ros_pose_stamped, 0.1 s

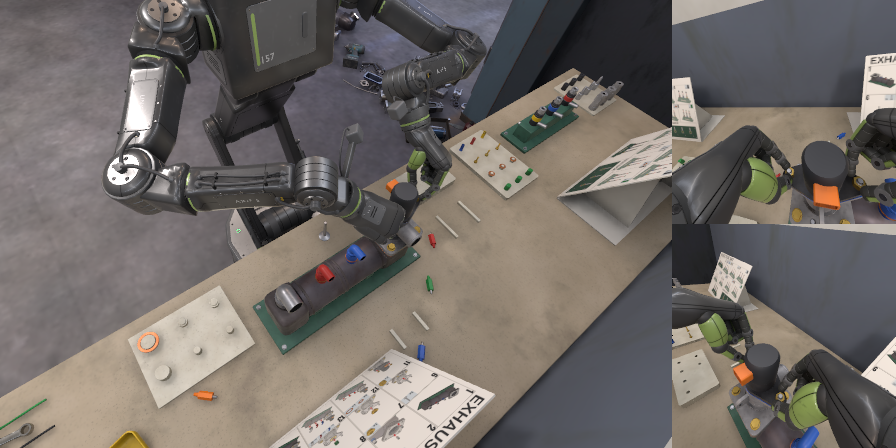R 526 -41 213, -23 38 -90, 86 51 -1, 4, tips 16 33 124, 16 61 125, 7 43 71, -10 41 63, -22 40 57. L 520 60 213, 23 -38 -90, -87 -50 -1, 0, tips 12 -38 123, 16 -57 124, 7 -44 66, -10 -41 58, -22 -40 53. Base. Camera 769 -378 821, -40 35 -85, 58 81 6
right_pose: {position: {x: 0.5261, y: -0.0411, z: 0.2129}, orientation: {x: -0.484, y: -0.845, z: -0.110, w: 0.199}}
right_gripper: {position: 0.0043}
right_thumb: {thumb_x: 0.0158, thumb_y: 0.0327, thumb_z: 0.1242}
right_index: {index_x: 0.0159, index_y: 0.0608, index_z: 0.1251}
right_middle: {middle_x: 0.0067, middle_y: 0.0432, middle_z: 0.0705}
right_ring: {ring_x: -0.0101, ring_y: 0.0405, ring_z: 0.0632}
right_little: {little_x: -0.0216, little_y: 0.0401, little_z: 0.0569}
left_pose: {position: {x: 0.5197, y: 0.0605, z: 0.2134}, orientation: {x: 0.844, y: -0.487, z: 0.197, w: 0.110}}
left_gripper: {position: 0.0000}
left_thumb: {thumb_x: 0.0117, thumb_y: -0.0382, thumb_z: 0.1231}
left_index: {index_x: 0.0162, index_y: -0.0567, index_z: 0.1245}
left_middle: {middle_x: 0.0066, middle_y: -0.0439, middle_z: 0.0662}
left_ring: {ring_x: -0.0101, ring_y: -0.0413, ring_z: 0.0584}
left_little: {little_x: -0.0215, little_y: -0.0401, little_z: 0.0531}
base: {forward: 0.0000, left: 0.0000, turn_left: 0.000}

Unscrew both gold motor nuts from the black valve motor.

right_pose: {position: {x: 0.5265, y: -0.0406, z: 0.2119}, orientation: {x: -0.484, y: -0.845, z: -0.111, w: 0.199}}
right_gripper: {position: 0.0100}
right_thumb: {thumb_x: 0.0152, thumb_y: 0.0291, thumb_z: 0.1243}
right_index: {index_x: 0.0154, index_y: 0.0646, index_z: 0.1252}
right_middle: {middle_x: 0.0059, middle_y: 0.0439, middle_z: 0.0737}
right_ring: {ring_x: -0.0101, ring_y: 0.0402, ring_z: 0.0663}
right_little: {little_x: -0.0215, little_y: 0.0394, little_z: 0.0591}
left_pose: {position: {x: 0.5207, y: 0.0597, z: 0.2122}, orientation: {x: 0.844, y: -0.487, z: 0.196, w: 0.110}}
left_gripper: {position: 0.0068}
left_thumb: {thumb_x: 0.0147, thumb_y: -0.0302, thumb_z: 0.1241}
left_index: {index_x: 0.0152, index_y: -0.0636, index_z: 0.1255}
left_middle: {middle_x: 0.0066, middle_y: -0.0429, middle_z: 0.0702}
left_ring: {ring_x: -0.0101, ring_y: -0.0403, ring_z: 0.0624}
left_little: {little_x: -0.0215, little_y: -0.0391, little_z: 0.0571}
base: {forward: 0.0002, left: 0.0000, turn_left: 0.000}
